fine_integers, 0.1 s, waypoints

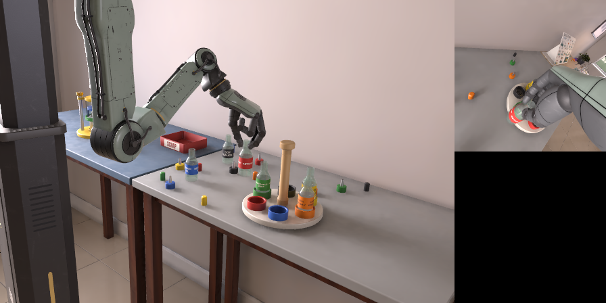R 486 23 176, 4 -1 -100, 70 -72 4, 10, tips 20 43 148, 31 71 150, 7 73 150, -14 51 68. Base. Camera -277 -937 561, 56 77 -32, 82 -58 4
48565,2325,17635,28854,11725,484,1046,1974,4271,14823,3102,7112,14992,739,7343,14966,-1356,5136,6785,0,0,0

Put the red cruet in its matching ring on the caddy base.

46568,-31,17370,29455,9904,133,26,2248,6627,13982,2869,5950,14604,713,6130,14455,-1352,5052,6830,-6,2,-4
